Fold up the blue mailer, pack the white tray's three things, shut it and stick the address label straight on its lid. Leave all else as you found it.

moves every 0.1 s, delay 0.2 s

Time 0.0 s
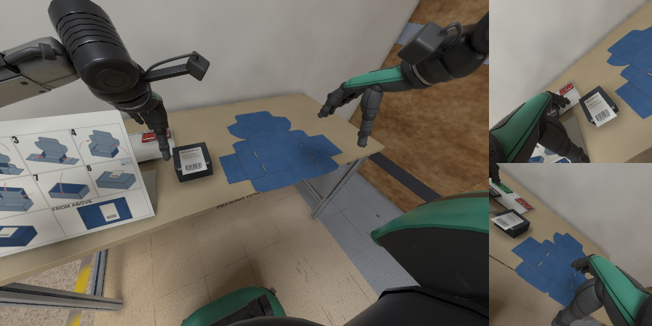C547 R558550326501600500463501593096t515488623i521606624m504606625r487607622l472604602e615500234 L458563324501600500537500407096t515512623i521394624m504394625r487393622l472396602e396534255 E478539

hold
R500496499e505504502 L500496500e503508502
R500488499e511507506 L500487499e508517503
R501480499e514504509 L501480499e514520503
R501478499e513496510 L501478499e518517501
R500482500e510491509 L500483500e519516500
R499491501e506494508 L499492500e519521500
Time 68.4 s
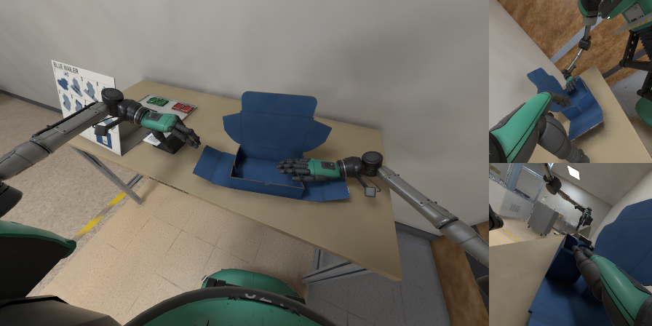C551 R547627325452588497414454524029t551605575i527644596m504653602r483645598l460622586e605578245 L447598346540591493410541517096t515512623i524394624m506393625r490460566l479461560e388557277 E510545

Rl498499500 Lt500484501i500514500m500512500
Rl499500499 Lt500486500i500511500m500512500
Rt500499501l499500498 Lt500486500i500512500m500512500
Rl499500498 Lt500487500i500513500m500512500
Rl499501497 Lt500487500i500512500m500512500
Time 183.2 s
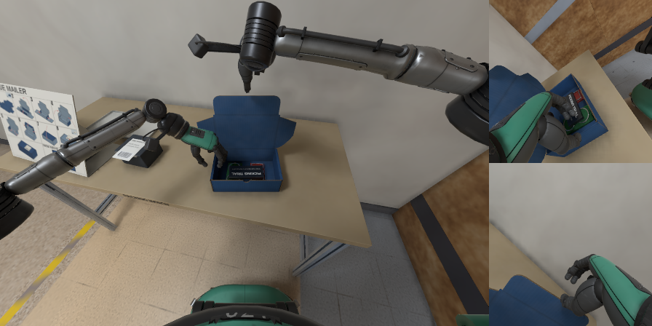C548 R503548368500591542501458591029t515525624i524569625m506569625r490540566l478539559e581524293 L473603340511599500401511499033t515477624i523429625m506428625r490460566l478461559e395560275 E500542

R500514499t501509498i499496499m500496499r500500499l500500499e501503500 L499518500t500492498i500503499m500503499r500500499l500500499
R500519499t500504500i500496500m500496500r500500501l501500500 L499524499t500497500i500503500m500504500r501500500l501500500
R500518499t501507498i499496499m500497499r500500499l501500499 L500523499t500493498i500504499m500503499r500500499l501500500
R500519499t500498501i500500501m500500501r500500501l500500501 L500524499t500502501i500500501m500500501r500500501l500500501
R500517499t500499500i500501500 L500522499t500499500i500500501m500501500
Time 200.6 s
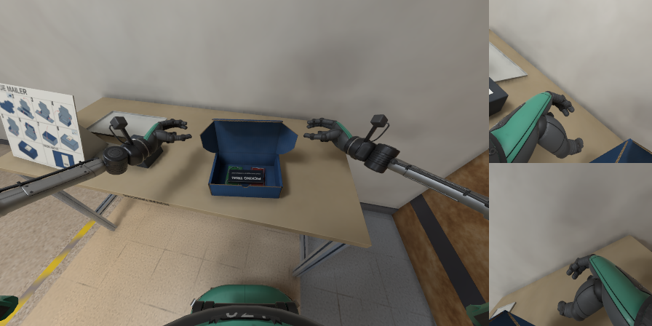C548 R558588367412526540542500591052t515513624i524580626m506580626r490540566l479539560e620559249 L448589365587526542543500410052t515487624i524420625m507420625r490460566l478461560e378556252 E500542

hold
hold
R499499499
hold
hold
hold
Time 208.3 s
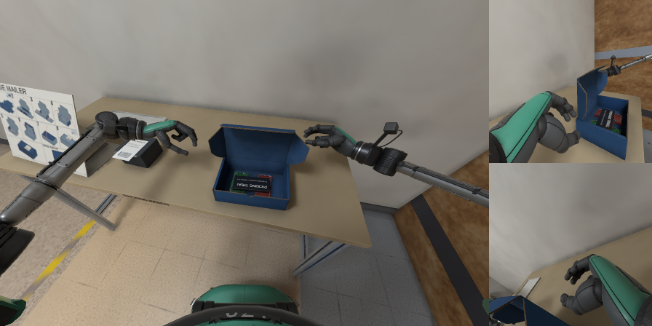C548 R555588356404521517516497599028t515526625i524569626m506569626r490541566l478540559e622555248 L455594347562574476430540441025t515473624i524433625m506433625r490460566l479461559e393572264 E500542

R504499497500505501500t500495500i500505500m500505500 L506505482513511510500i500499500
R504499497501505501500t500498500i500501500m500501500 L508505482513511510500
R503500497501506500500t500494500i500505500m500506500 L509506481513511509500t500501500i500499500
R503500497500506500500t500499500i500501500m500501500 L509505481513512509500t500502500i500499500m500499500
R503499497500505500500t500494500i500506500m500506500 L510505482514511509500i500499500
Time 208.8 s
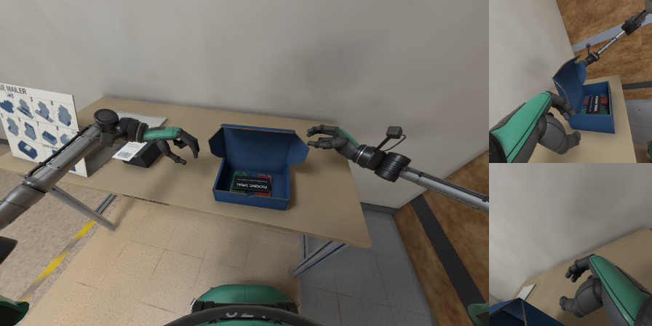C548 R557588355405520525525496597037t515521625i524573626m506573626r490541566l478540559e623556243 L456597338544588485414538466029t515475624i524431625m506431625r490460566l479461559e389570260 E500542

R504499496500505500500t500499500i500501500m500501500 L511505484514511509500i500498500m500499500
R503499496501505500500t500494500i500506500m500506500 L513506485513511509500i500499500m500499500
R503500496501505501500t500499500i500501500m500501500 L516506487513512509500
R503500497500505501500t500494500i500506500m500505500 L524507490513511510500
R503500497500506500500t500498500i500501500m500501500 L531508494513511509500e508502512
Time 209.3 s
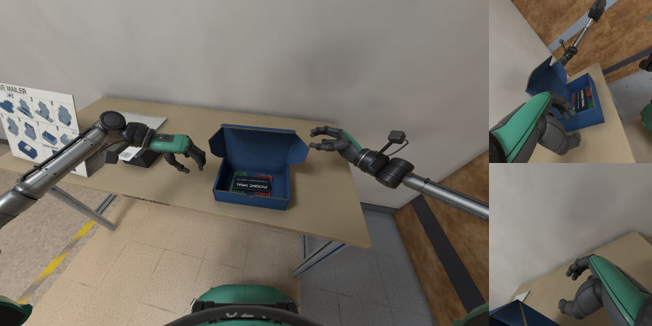C548 R559588353408520534534495594049t515515625i524579626m506579626r490541566l478540559e623559238 L461600330528596500404528492033t515477624i524429625m506429625r490460566l479461559e388570258 E500542

R503500497500506500500t500494500i500506500m500506500 L536508497513511509500
R504500496500505500500 L533507500513511509500
L522504500509507506500
L509501500
hold
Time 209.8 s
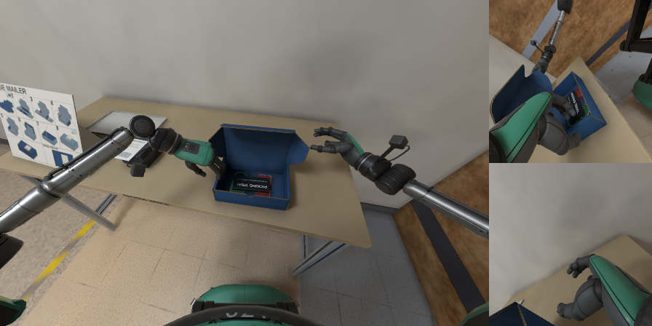C548 R560588352412520542542496591062t514509625i524585626m506586626r490541566l478540559e621564232 L476604328514597518402511516033t515477624i524429625m506429625r490460566l479461559e393572265 E500542

hold
R500500500
L500505500t500499500
L500513499t501493499i500503499m500503499r500500499l500500499
L501520499t500497500i500503500m500503500r500500501l500500501
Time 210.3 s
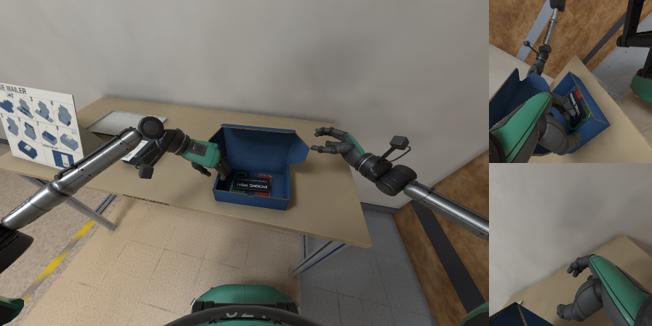C548 R560588352412520542542496591063t514508625i524586626m506586626r490541566l478540559e621564232 L477604328513597519402510517033t515477624i524429625m506429625r490460566l479461559e393572265 E500542

L501522499t501492499i499504500m500504499r500500499l500500499
L501522499t500502501i500499501m500500501r500500501l500500501
L501522499t500500501i500500501m500501500
L500517500t501490498i500506499m500506499r500500499l501500499
L500509500t500499500i500503500m500502500r499500500l501500500
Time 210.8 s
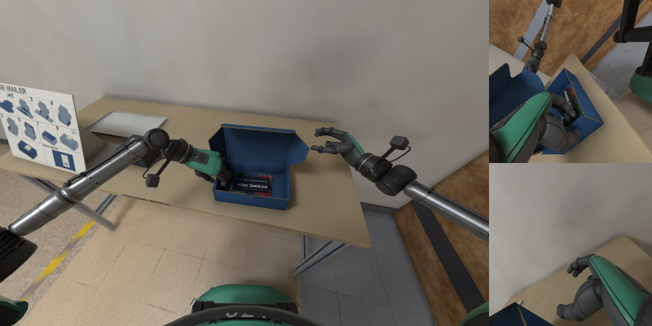C548 R560588352412520542542496591063t514508625i524586626m506586626r490541566l478540559e621564232 L478614328514597519402510517025t515472624i523432625m506432625r490460566l478461559e395575263 E500542

Lt499503501
Lr500500501
Lt500497500i500505500m500504500
Lt500494500
Lt500494500i500506500m500504501
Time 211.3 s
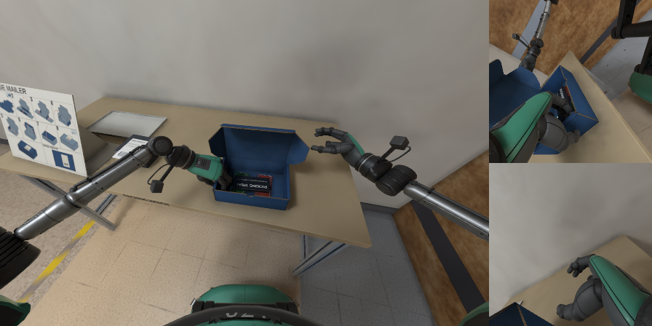C548 R560588352412520542542496591063t514508625i524586626m506586626r490541566l478540559e621564232 L478618328513597519402510516022t515472625i523435626m506434625r490460566l479461560e395576262 E500542

Lt500495500i500506500m500504501
Lt500500499i500506500m500505500
Li500506500m500506500
Lt500501500i500501500m500506500
Li500500499m500506499
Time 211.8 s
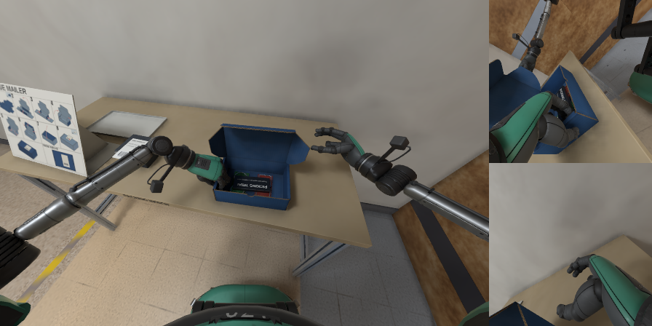C548 R560588352412520542542496591063t514508625i524586626m506586626r490541566l478540559e621564232 L478618328513597519402510516009t515467624i524444626m506442626r490460566l479461560e395576262 E500542

Lt501492498i499506498m500503498r500500499
Lt502478491i497513495m499509494r500500497l500500498
Lt504466484i496518492m498515491
Lt504465482i495519491m498516490r500500497l501500497
L500502500i494520491m497517490r500500497
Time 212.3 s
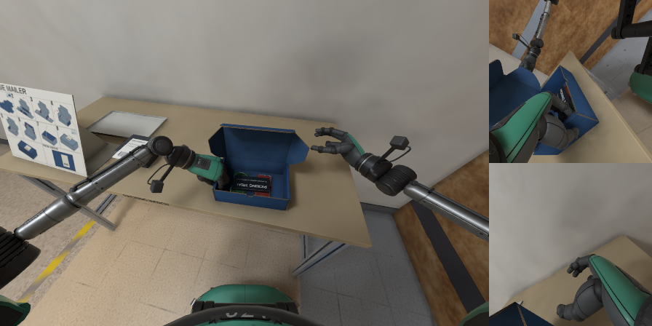C548 R560588352412520542542496591063t514508625i524586626m506586626r490541566l478540559e621564232 L478618328513597519402510516004t515465624i524446625m507446625r490460564l479461559e395576262 E500542

L500507499m496516491r500500497l501500497
R495500496t501501500m500499500 L500509500r500500497
R487501491500501500500t501506499i499498499m500496499r500500499l501500499 Lt505466483r500500497l500500498
R482501488500500500500t500501500i500501500m500499500r500499500l501500500 Lr500499497l500500498
R480501490500498500500t500506500i500497500m500497500r500500499l500500499
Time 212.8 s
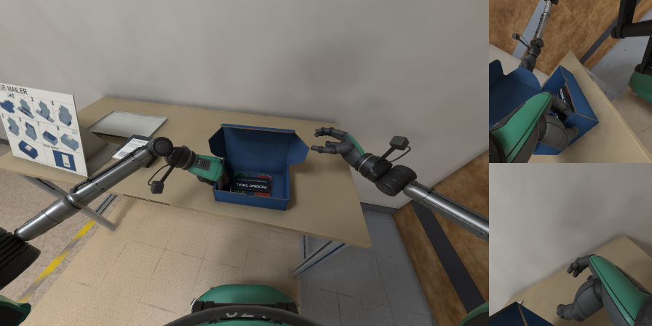C548 R559588351412520542542495591062t515509625i524586626m506585626r490541566l478540559e620567231 L478618328514597519402511516003t515465623i524447626m504447625r490460560l479461555e395576263 E500542

R480500494500493500500t500497500i500499500m500501500r500500501l500500501 Ll500499498
R482500498500488500500i500499500
R487500500500485500500t500497500m500501500 Lr499499499
R491500501500485499500t500498500
R491500501499485499500i500499500m500499500 Lr500499499l500499499
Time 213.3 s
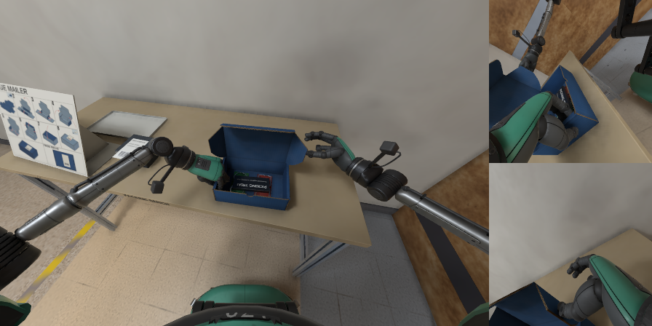C548 R549588347407520533532495595058t515511624i524584626m506584625r490540566l479539560e622561237 L478618328514597519402511516003t515465623i524448626m504447625r490459557l479460552e395576263 E500542

R489500501499483499500
R486501501499481499500t501499500i500500499
R484502502499481498500i500499500m500499500 Lt505465483i494520490r499498499l500499500
R483501503500481498500t501500500
R484501503500484499500t501502500i500498500m500499500r500500499
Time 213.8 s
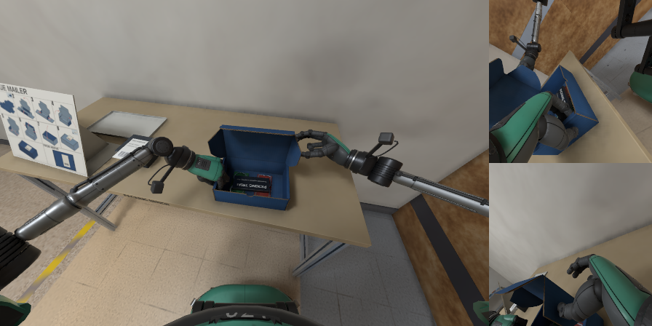C548 R544588345402521505504495600057t514511624i524583625m506583625r490540567l479539560e622553249 L478618328514597519402511516003t515465623i524448626m504447625r490458556l478459551e395576263 E500542

R486501502499488499500t501508500i500496500m500497500r500500498l500500498
R489501501499493499500t501516498i499492499m500492498r500500497
R491500501t501525495i499487498m500487497r500500497l501500497
R495500501t499497500i500501500m500500501r500500502l500500501
R497500501t499488502i501505501r500500502
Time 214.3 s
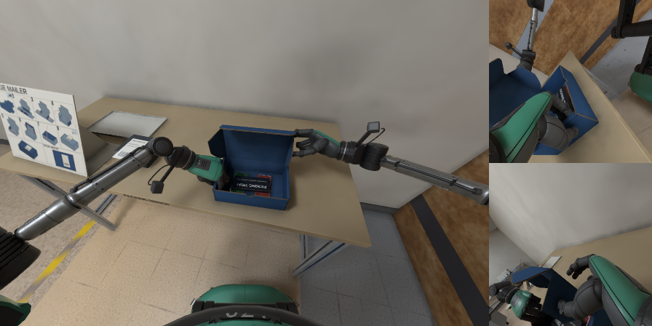C548 R537588345404522483482496598040t516521624i523576625m506577624r490540564l479540558e618554257 L478618328514597519402511516003t515465623i524448626m504447625r489457556l478458551e395576263 E500542

Rt499483502i501506501
Rt500490501m500502500
Rt501494500i500500501 Li494521489
Ri500499500
Rt501499500i500499500
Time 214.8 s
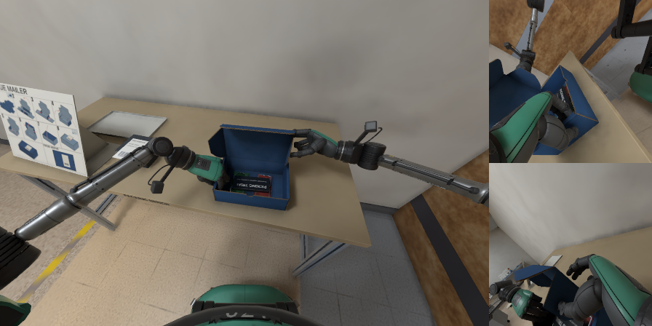C548 R536588345404522484482496598053t514511625i524579625m506579626r490540566l478540559e618554257 L478618328514597519402511516003t515465623i524448626m504447625r489457556l478458551e395576263 E500542

Rt501498500i500498500m500499500
R497501502t501505500i500498500m500497500
R494501503499501500500
R492501504t501506500i500497500m500496500
R492500504499502500500t500505500i500497500
R493501504
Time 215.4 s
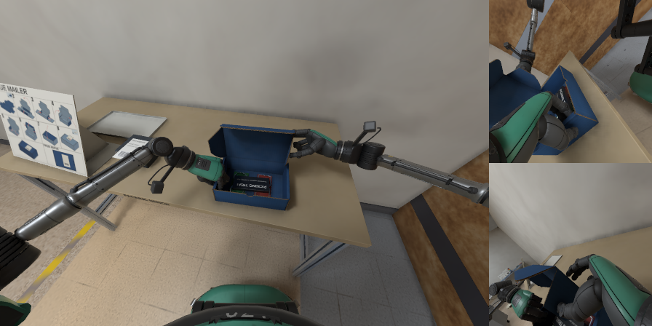C548 R535588345404522484483496598049t515512624i524577626m506576625r490540566l478540559e618554258 L478618328514597519402511517003t514465623i523448625m504447625r489457556l478458551e395576263 E500542

R494501504500502500500t500507499i500497499m500498499r500500499l501500499 Lm501515492
R495501503500503500500t501508499i500496499m500496499r500500498l501500498
R496501502500505500500
R497501502500506500500t500506500i500497500m500497500r500500498
R497501502500507501500i500497500m500498500
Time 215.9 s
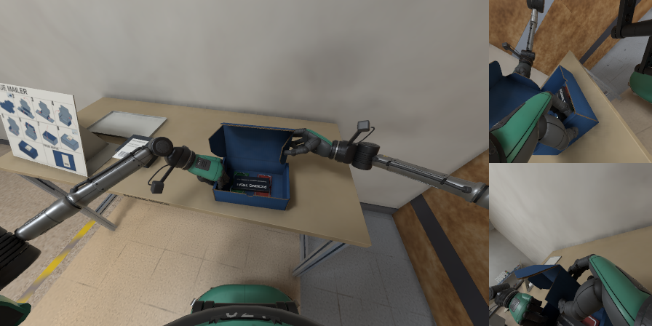C548 R532588346403522487486497599038t516518624i524572625m506571625r490540564l479540558e618555258 L478618328514597519402511516003t514465623i523448625m505447625r489457556l478458551e395576263 E500542

R497501503500507501500t500505500i500496500m500498500
R497501503500507501500t500506500m500497500
R497500504500506500500t500506499i499496500m500497500
R497500503500506500500m500497500
R497500504500506500500t499505499i500496500m500497500 Li495522488m500514492
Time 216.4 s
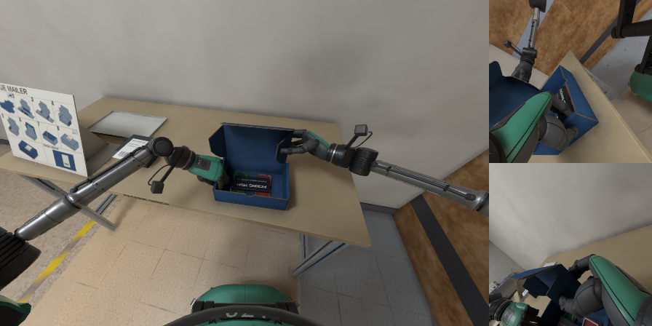C548 R531588347402521499498496600030t516523624i524568625m506567625r491540563l479540557e618557255 L478618328514597519402511516003t514465623i523448625m505447625r489457556l478458551e395576263 E500542

R498501503500506500500t500506499i500496499
R498501503500506500500t500507499i500495499m500497499l500500499
R498501503499505500500t500508499i500495499m500496499 Lt505465483i495522489m503516491
R499501503499504500500t500508498i500495499m500496499r499501499
Rt500509498i499495499m500496499
